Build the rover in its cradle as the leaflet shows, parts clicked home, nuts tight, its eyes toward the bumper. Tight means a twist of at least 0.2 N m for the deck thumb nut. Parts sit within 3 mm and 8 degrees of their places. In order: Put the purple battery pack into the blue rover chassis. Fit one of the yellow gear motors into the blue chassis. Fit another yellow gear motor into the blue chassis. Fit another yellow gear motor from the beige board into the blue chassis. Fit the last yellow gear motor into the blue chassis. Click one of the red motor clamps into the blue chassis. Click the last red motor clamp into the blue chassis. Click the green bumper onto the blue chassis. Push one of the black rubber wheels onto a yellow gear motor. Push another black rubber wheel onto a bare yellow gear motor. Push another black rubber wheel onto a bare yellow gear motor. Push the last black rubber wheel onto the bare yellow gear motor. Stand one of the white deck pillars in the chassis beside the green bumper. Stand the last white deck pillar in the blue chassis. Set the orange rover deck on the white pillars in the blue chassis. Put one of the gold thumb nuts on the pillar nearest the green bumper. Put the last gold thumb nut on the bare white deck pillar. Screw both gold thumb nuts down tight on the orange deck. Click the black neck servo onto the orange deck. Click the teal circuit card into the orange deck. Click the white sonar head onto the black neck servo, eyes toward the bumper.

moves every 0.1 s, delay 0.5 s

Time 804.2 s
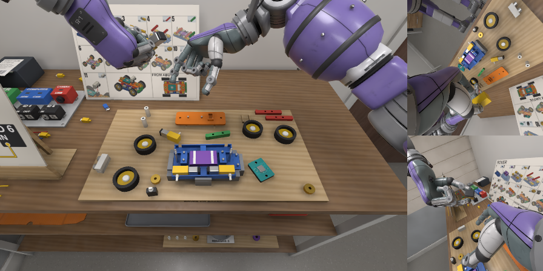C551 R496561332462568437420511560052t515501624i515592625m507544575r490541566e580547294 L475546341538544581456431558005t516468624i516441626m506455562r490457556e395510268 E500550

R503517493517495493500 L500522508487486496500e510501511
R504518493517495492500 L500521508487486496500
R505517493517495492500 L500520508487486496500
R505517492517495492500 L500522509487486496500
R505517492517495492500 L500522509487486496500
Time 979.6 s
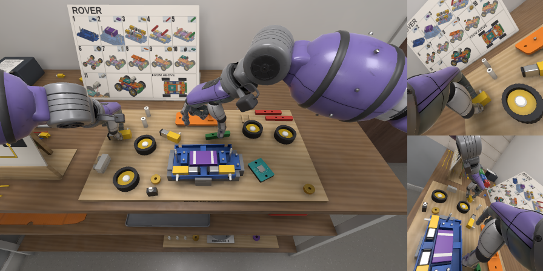C550 R503585327497600493411500546052t515501624i515592625m507544575r490541566e592547288 L441607339496600500509500400005t518468624i515440625m507455563r490457556e393527270 E500550

R500482506483505508500 L500497500t499505500i499495500m500501506r500501505
R501483506483505508500 L500494500500500499500t498504500m500502507r500503507
R501483506484505508500 L500491500i499498500m500501507r500502507
R500482506483505508500 L501489500500500498500t499500500m499500505r500501505
R500483505483505507500e494497504 L501489500500501498500t499501500i499499500r500500503
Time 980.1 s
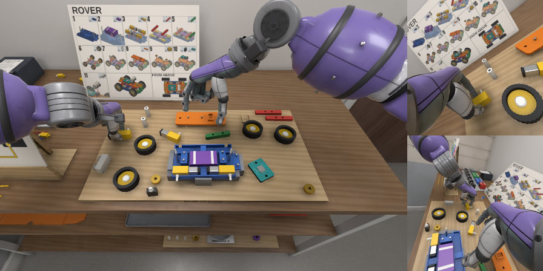C551 R502575330482592465415504553052t515501624i515592625m507544575r490541566e589546290 L441607339496600500509500400011t517471624i517436626m507455563r490457556e393527270 E500550

R500483505483504507500 L500490500500501498500m500500502
R500483505483505508500 L500492500500500498500r500500501
R501483505483505508500 L501495500
R501484505483505507500 Lm500499501
R500484505483505507500 L500500500
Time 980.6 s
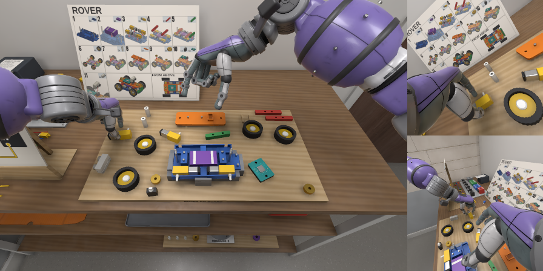C550 R502565332466574441419509558052t515501624i515592625m507544575r490541566e585546292 L442602339498600500508500400016t516475625i516431626m506457573r490460565e392525268 E500550

R500484504483505507500
R500484504483505508500
R500483504483505508500
R500484504484505507500
R500484504484505507500
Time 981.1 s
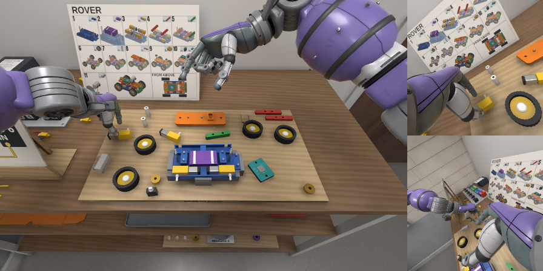C551 R501555334452547426423517561052t515501624i515592625m507544575r490541566e582546294 L442600339500600500508500400017t515476624i515431626m507457574r490460566e391525267 E500550

R500485503483504508500e501503499
R500486504483505508500
R500488505483505508500
R499492506483505507500
R498498507486504507500e494516497
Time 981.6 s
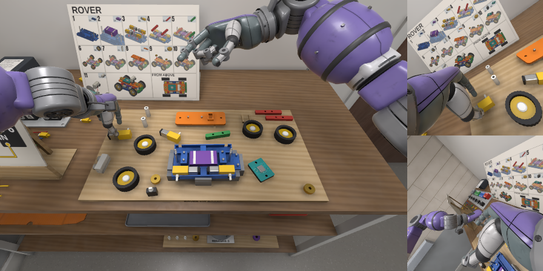C551 R501545336441517421426526562052t515501624i515592625m507544575r490541566e581549294 L442600339500600500508500400017t515476624i515431626m507456574r490460566e391525267 E500550

R498503507489503505500e492516498
R499505505494502503500
R499502502498501501500
hold
hold
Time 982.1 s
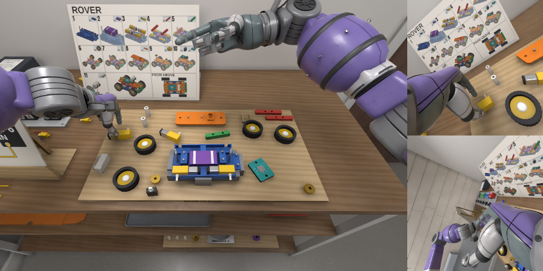C551 R500539338434488425427534559052t515501624i515592625m507544575r490541566e581551293 L442600339500600500508500400017t515476624i515431626m507456574r490460566e391525267 E500550

L500507500500498500500e503499504
L500514500500496500500t500497500i500504500
L501517500500496500500t500495500i500506500
L500516500t500495500i500507500
L500509500t500495500i501507500
Lt500496500i501507500
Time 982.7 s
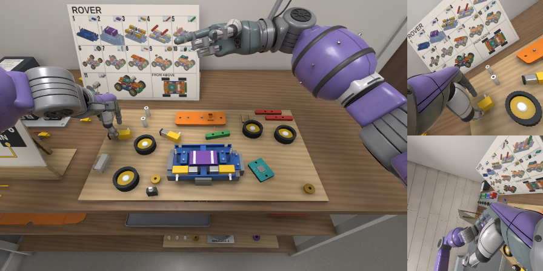C550 R500540340433480428427535558052t515501624i515592625m507544575r490541566e579556292 L442600339500600500508500400017t515476624i515431626m507456574r490460566e391525267 E500550

L500501500t500496500i501507500
Lt500495499i501507498
Lt502484494i503517493m500500497r500500498
Lt503474489i505525487r500500497
Lt503472488i505527487m500500497
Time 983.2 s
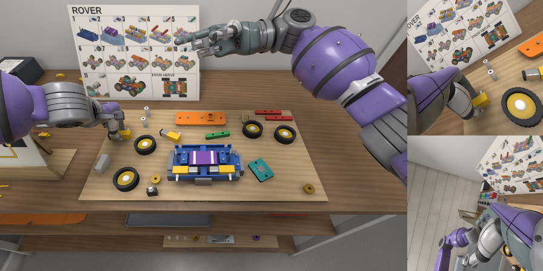C551 R500540340433480428427535558052t515501624i515592625m507544575r490541566e579556292 L442607339500600500513500401008t515470625i516438626m507456574r490460566e393527270 E500550

Lt503471489m500500497r500500497
R493501501 L501494500500502501500m500500497r500500497
R479503503 L502484499500504502500m500500497
R470505503 L504479499499509504500m500500497r500499497
R471506499 L506482499499514506500
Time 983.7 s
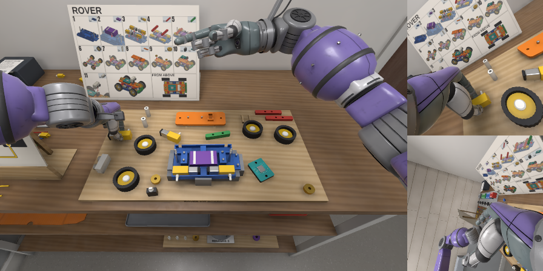C551 R500540340433480428427535558052t515501624i515592625m507544575r490541566e579556292 L442607339500600500513500401006t515469624i516441625m507456572r490460564e393527270 E500550

R479505497e492503501 L508485498499517507500m500500497r500499497e502486501
R491503497 L509486497498517508500e502488501
L508486497498517508500m500500497r500499498e501494500
R500500500 L508486497498518508500e500498500
L508486497499518508500e501495500
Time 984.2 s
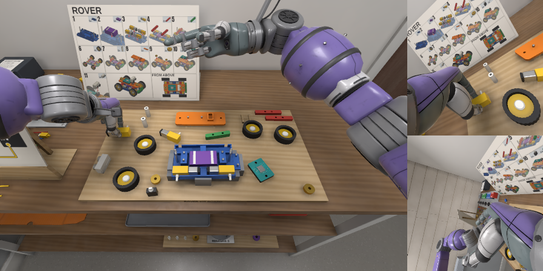C550 R491541341434480428427535558052t515501624i515592625m507544575r490541566e572556294 L443601339496600500504500400005t515469624i516441625m507456568r490459559e392524269 E500550

L508486497499518508500m500499498r500499499e504489502
L508488496500518509500
L508485497501517508500
L507484497503517508500
L506486497504517508500
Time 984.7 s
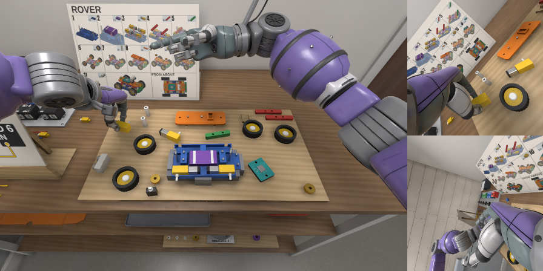C551 R487542340433480428427535558052t515501624i515592625m507544575r490541566e572557294 L446595338483599500476496403005t515469624i516441625m507456564r490458557e393521269 E500550

L506486497504516508500
L506486497505516508500
L505486496506517508500e494502493
L505486496506516508500
L504486497505516508500
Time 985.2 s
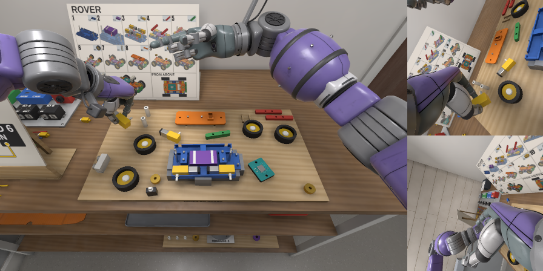C551 R487542340433480428427535558052t515501624i515592625m507544575r490541566e572556294 L450586336468594511445491417006t515469624i516441625m507455562r490457556e394515268 E500550

L505486497505517508500
L505487496505516508500
L505486496506516508500e496501494
L504486496506517508500e495504493
L504486496506517508500
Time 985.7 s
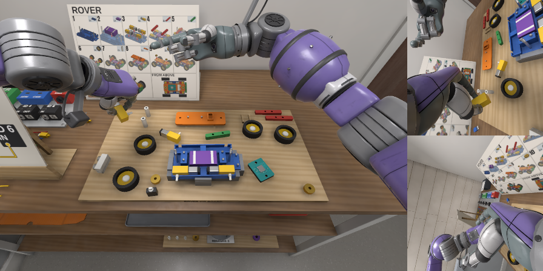C550 R487542340433480428427535558052t515501624i515592625m507544575r490541566e572557294 L453579335461587531424489436006t515469624i516441625m507455562r490457556e392514266 E500550

L504487497505517508500
L505487497505517508500
L504486497506516508500
L504486497506516508500e495503493
R500500500 L503489497504513506500
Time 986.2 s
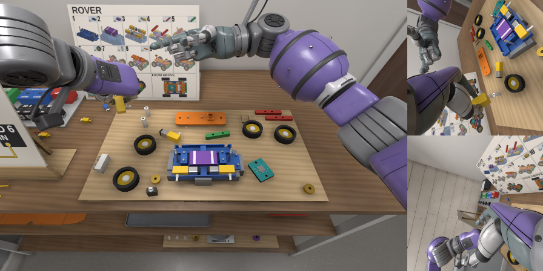C551 R487542340433480428427535558052t515501624i515592625m507544575r490541566e572557294 L455571334461577552410482460006t515469624i516441625m507455562r490457556e389514262 E500550

hold
hold
L501500501500500500500
hold
L501497499502504502500
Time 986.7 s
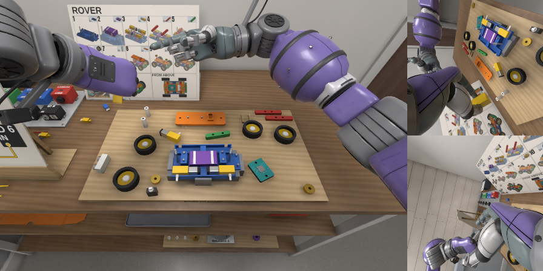C550 R487542340433480428427535558052t515501624i515592625m507544575r490541566e572557294 L457564333468566568406472483006t515469624i516441625m507455562r490457556e388514259 E500550

L502491498504510505500
L503487497505515507500
L503486497505517508500
L503486497506517508500e496504494
L503486498506517508500
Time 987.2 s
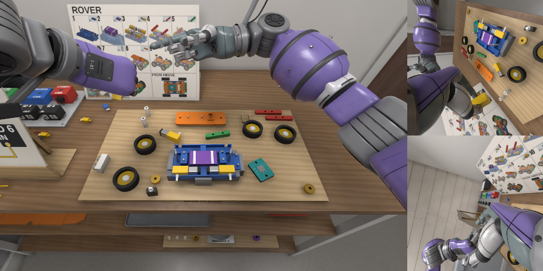C551 R487542340433480428427535558052t515501624i515592625m507544575r490541566e572557294 L458562333471564571405469488006t515469624i516441625m507455562r490457556e388514258 E500550

L503487498505516508500
L503486498506517508500
L503486497506517508500
L503486498506517508500e498505498
L503486498506516508500
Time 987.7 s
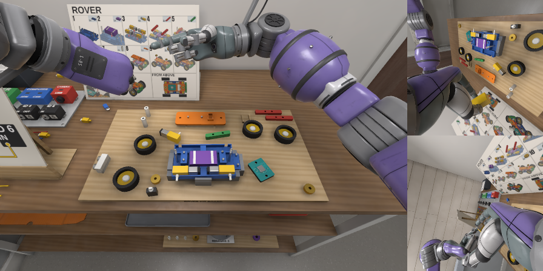C551 R487542340433480428427535558052t515501624i515592625m507544575r490541566e572557294 L460556332484553583410457510006t515469624i516441625m507455562r490457556e386515255 E500550

L503487498505516508500
L503485499505516508500
L503485499506517508500
L503486499506517508500
L503486498506517508500
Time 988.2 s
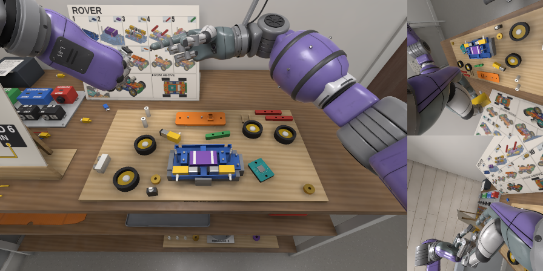C550 R487543340433480428427535558052t515501624i515592625m507544575r490541566e572557294 L462548331504543590424443531006t515469624i516441625m507455562r490457556e385516254 E500550

L503486498506517508500
L504488499507517508500
L505492499507516507500
L506497498508516506500e501497500
L507501497509516506500
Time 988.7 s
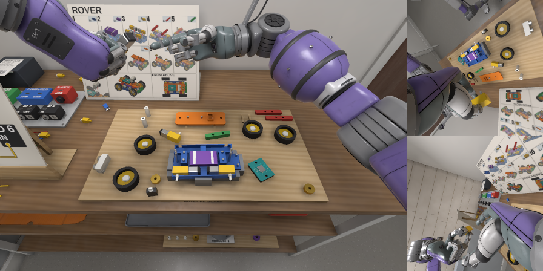C551 R487542340433480428427535558052t515501624i515592625m507544575r490541566e572557294 L465540330525536590444430544006t515469624i516441625m507455562r490457556e385514254 E500550

L509504497510516505500
L510508497510516504500
L510509497510516503500
L511509501508513503500
L514508508505508502500
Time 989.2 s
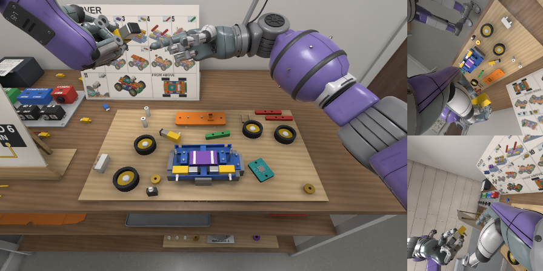C551 R487542340433480428427535558052t515501624i515592625m507544575r490541566e572557294 L468536329547530583468418547006t515469624i516441625m507455562r490457556e386513254 E500550

L513505511
L507503507
hold
hold
hold
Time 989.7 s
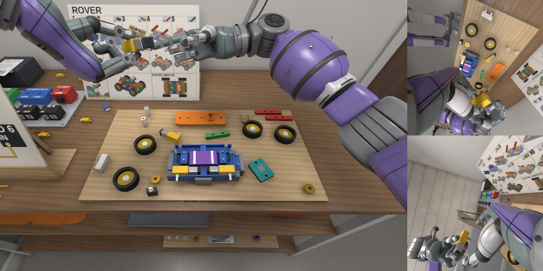C550 R487542340433480428427535558052t515501624i515592625m507544575r490541566e572557294 L473539328565521573485409540006t515469624i516441625m507455562r490457556e386516255 E500550

R504496497505498498500
R508492494511497495500 Lt504472488
R509494493515496493500
R508500494516495492500
R506506495517495492500
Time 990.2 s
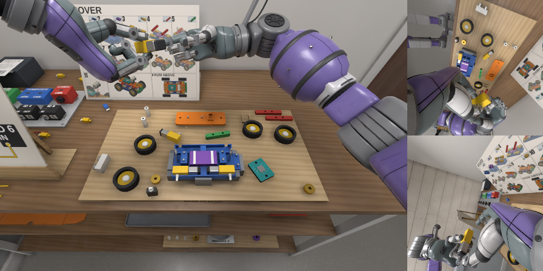C550 R487542340433480428427535558052t515501624i515592625m507544575r490541566e572557294 L477540331567520572486409538006t515469624i516441625m507455562r490457556e388516259 E500550

R505510496517495493500 L500499501
R504514496517495493500 L500495506496496499500
R504515496517495492500 L499491511492491498500
R504516496518495492500 L499491515489488497500
R504516496517495492500 L499495515488486496500
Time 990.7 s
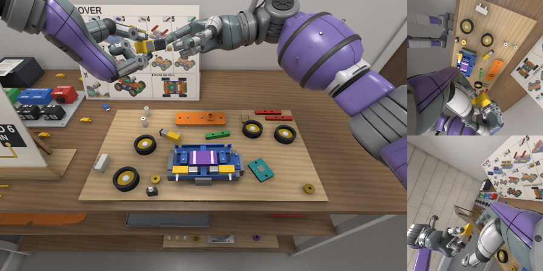C550 R491542337437503422426530561052t515501624i515592625m507544575r490541566e574551296 L477540331566520572486409538006t515468624i516441625m507455562r490457556e387516259 E500550

R503516495517495492500e507493499 L499503513487485496500e511490510
R503515495517495492500 L500510511487486497500
R503516495518495492500 L500516509487486497500
R504517495517495492500 L500520508487485497500
R503516495517495492500 L500521507487485496500
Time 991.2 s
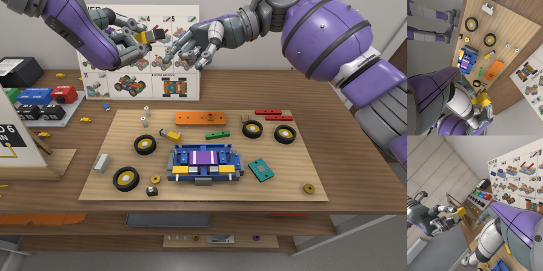C550 R494551335447536423424520562052t515501624i515592625m507544575r490541566e576548296 L476537336558527577478414547006t516468624i516441625m507455562r490457556e391512264 E500550

R503516495517495493500 L500521507487486496500
R503516495517495493500 L500521507488486497500
R503517494517495492500 L501522508487486497500e509498510
R503517494517495492500 L501522508487486496500
R504517494517495492500 L500520508487486496500
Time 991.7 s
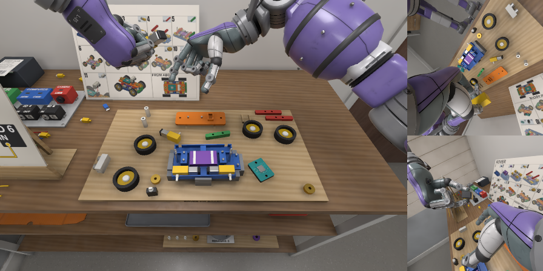C551 R496560333461565435421512560052t515501624i515592625m507544575r490541566e580546294 L475545341538543582459429557006t516468624i516441625m507455562r490457556e395511269 E500550

R504516494517495492500e511497495 L500521508488486497500
R504517493517495492500e511497495 L500521508488486497500
R504517492517495493500e511499494 L500522509487485496500
R504517492517495493500 L500521509487486496500
R505517493517495492500 L500521509487486497500
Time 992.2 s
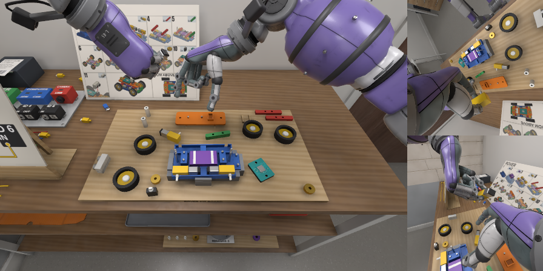C551 R498570330476587456417505555052t515501624i515592625m507544575r490541566e585546292 L475557345522560577439446559006t516468624i516441625m507455562r490457556e399511274 E500550

R505518492516495492500 L500522509487486497500
R504518494512496495500 L500521509488486496500
R503518496508497496500 L499522509487486496500
R501512498504499498500 L499521509487486496500
L499521510488486497500e511508510
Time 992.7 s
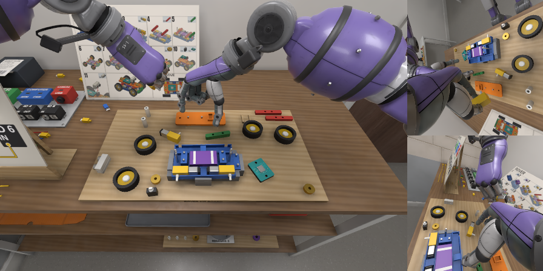C550 R501578328490598481413501549052t515501624i515592625m507544575r490541566e590546290 L474568349509574566424462552006t516468624i516441625m507455562r490457556e404513279 E500550

L499522510488485497500e514509512
L499521510488486497500e513511510
L499521510487486496500e514515511
L499521511487486496500e516515511
L499522512487486497500e518517511
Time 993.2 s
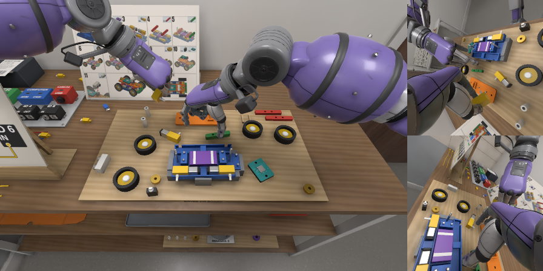C551 R503587326500600500410500544052t515501624i515592625m507544575r490541566e593549288 L474581353499589546409480536006t516468624i516441625m507455562r490457556e411520286 E500550

L498520513488486497500e519517511
L498521513488485496500e520519511
L498520512489486497500e521518510
L498522509491490498500e520519507
L499521506494493498500e516517505
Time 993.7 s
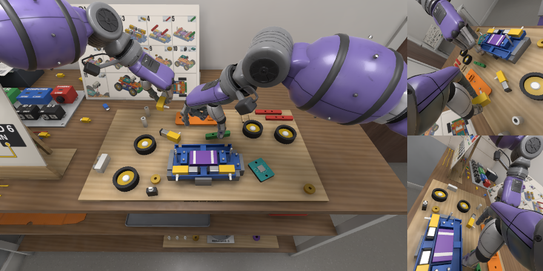C551 R503587326500600500410500544052t515501624i515592625m507544575r490541566e593548288 L473592358496597523401492515006t516468624i516441625m507455562r490457556e419527292 E500550

L499513503
L500505501
hold
hold
L502488499500496500500
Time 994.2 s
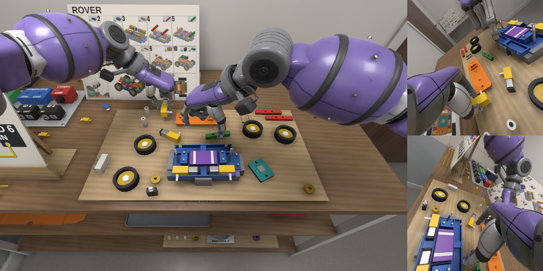C551 R503587326500600500410500544052t515501624i515592625m507544575r490541566e592548288 L472604363498600502400499493006t516468624i516441625m507455562r490457556e429537296 E500550

L504478496500492500500
L506475493500487500500
L508479490500483500500
L506483488500480499500
L502486487500480499500e479469486
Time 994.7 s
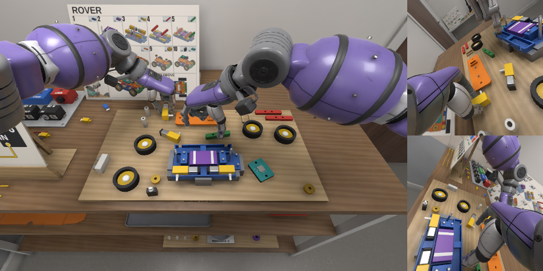C551 R503587326500600499410500544052t515501624i515592625m507544575r490541566e592548287 L472605363499600500401499490006t516468624i516441625m507455562r490457556e429536296 E500550

L494490486500480499500e481473487
L489492486500480500500e479478483
L484496486500480500500e478485482
L481498485500480500500e479487482
L480497485500480499500e481486482
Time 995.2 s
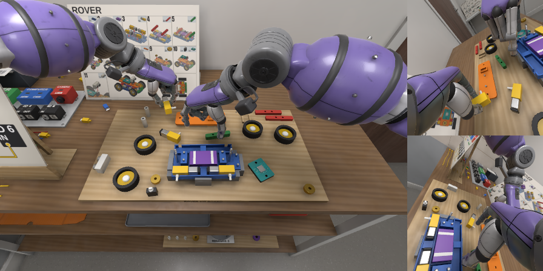C551 R503587326500600499410500544052t515501624i515592625m507544575r490541566e592549288 L475595358499600501407499464006t516468624i516441625m507455562r490457556e418526292 E500550

L481499485499480499500e482490482
L481500487499480500500e483497484
L480503488500480500500e482505484
L480504490501480500500e481513484
L480508491500480500500e481521485
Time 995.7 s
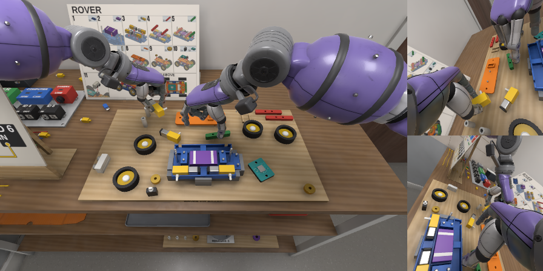C551 R503587326500600499410500544052t515501624i515592625m507544575r490541566e593548288 L468592351499600501425500433006t516468624i516441625m507455562r490457556e408515283 E500550

L479509494500479500500
L480511495500479500500
L480513494500480500500
L480512495500480500500
L479513494500480500500
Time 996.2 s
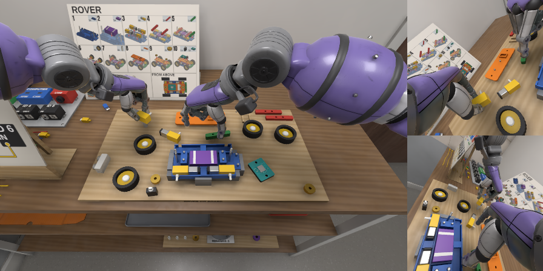C551 R503587326500600499410500544052t515501624i515592625m507544575r490541566e592548288 L457593344500600501457501410006t516468624i516441625m507455562r490457556e396518273 E500550

L481514495500481500500
L486516496500486500500
L490517497500490500500
L494511499
L498504500501498501500
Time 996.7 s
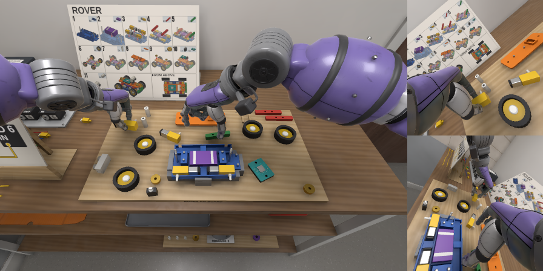C550 R503587326500600499410500544052t515501624i515592625m507544575r490541566e593549288 L446600341500600501493501400006t516468624i516441625m507455562r490457556e392524268 E500550

hold
L501500499500500500500
L500500500
L500501500
L501503500
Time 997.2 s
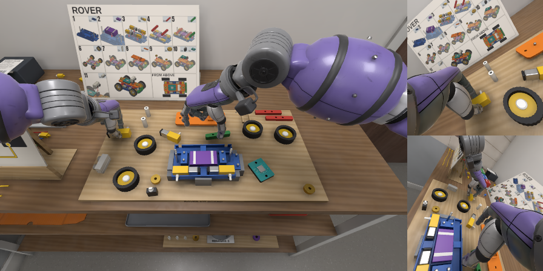C551 R503587326500600499410500544052t515501624i515592625m507544575r490541566e593549288 L441606340500600501508501400006t516468624i516441625m507455562r490457556e392528268 E500550

L501503499499501500500
L501503499t502473489
L500502500
hold
hold
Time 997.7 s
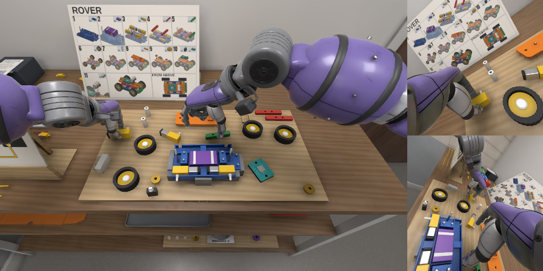C551 R503587326500600499410500544052t515501624i515592625m507544575r490541566e592549288 L442607340500600501509501400006t516468624i516441625m507455562r490457556e392528268 E500550

hold
R500494503495501502500 Lt501486496i502514495
R500488505490503505500 L500499500t501500500i500501500
R500484507486504507500 Lt500501500i500499500
R500482508484505507500 Lt500501500i500499500
R500482508483505507500 Lt500501499i500498499
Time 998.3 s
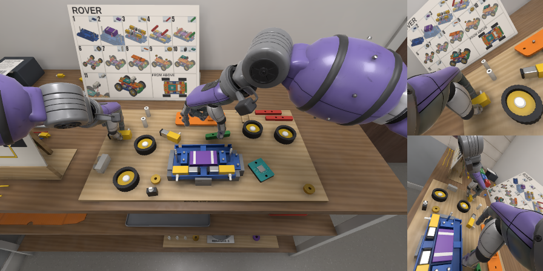C551 R503587326500600499410500544052t515501624i515592625m507544575r490541566e592549288 L442607340500600500508500400006t515468624i516441625m507455562r490457556e392528269 E500550

R500482507483505508500 Lt500502500i500498500
R500482507483505508500 L500498500t500506500i500492500m500501504r500502504
R500482506483505508500e494496505 L500496500t500505500i500494500r500501505e501495499
R500482506484505507500 L500494500t500502500m500501508r500501505
R501482506484505507500 L500492500r500501506
